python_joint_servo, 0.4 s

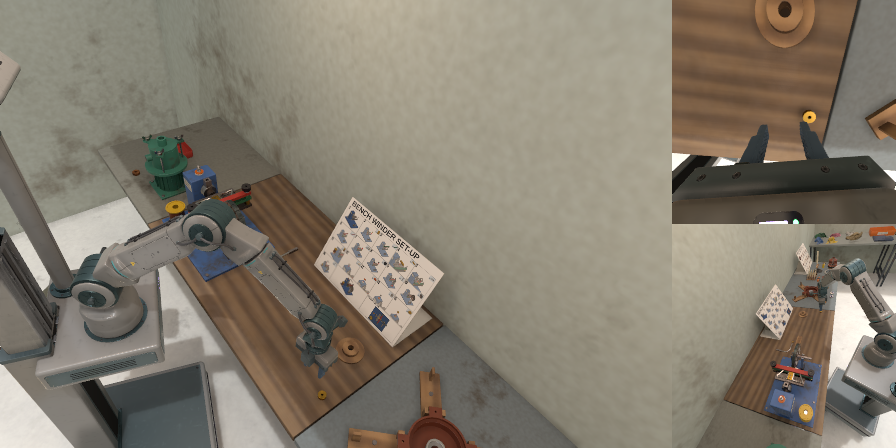R joints 17 48 -19 87 18 49 -73, 563 -289 909, -1 0 -100, 50 -87 -1, 43. Torso joints 558. Base. Camera 325 -853 2033, 30 67 -68, 94 -33 9
arm.servo_j([0.305, 0.833, -0.328, 1.517, 0.313, 0.854, -1.266])
arm.gripper.move(0.043)
torso.move(0.558)
base.move(0.000, 0.000, 0.000)

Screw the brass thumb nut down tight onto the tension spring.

arm.servo_j([0.395, 0.949, -0.303, 1.363, 0.321, 0.878, -1.310])
